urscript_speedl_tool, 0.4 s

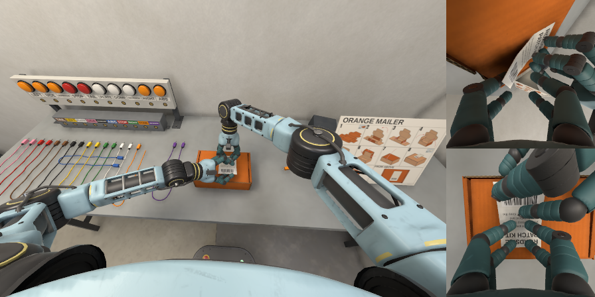R 22 556 368, -2 95 -31, -100 0 6, 12, tips 19 -14 131, 19 14 131, -19 14 131, -19 -15 131. L 21 534 300, 78 51 36, 3 -61 80, 29, tips 19 23 131, 19 -23 131, -19 -22 131, -19 22 131. Base. Head 4 53. Camera 654, 0 80 60, 100 0 0

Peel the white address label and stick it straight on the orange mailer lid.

speedl(in_tool([0.000, 0.000, 0.000, 0.01, 0.01, 0.01]), a=5) # right
rq_move(227) # right
set_thumb([0.000, 0.000, 0.000]) # right
set_index([0.000, 0.000, 0.000]) # right
set_middle([0.000, 0.000, 0.000]) # right
set_ring([0.000, 0.000, 0.000]) # right
speedl(in_tool([-0.037, -0.032, -0.039, 0.00, 0.00, 0.00]), a=5) # left
rq_move(189) # left
set_thumb([0.000, 0.000, 0.000]) # left
set_index([0.000, 0.000, 0.000]) # left
set_middle([0.000, 0.000, 0.000]) # left
set_ring([0.000, 0.000, 0.000]) # left
set_base([0.000, 0.000, 0.000])
set_head([0.00, 0.00])
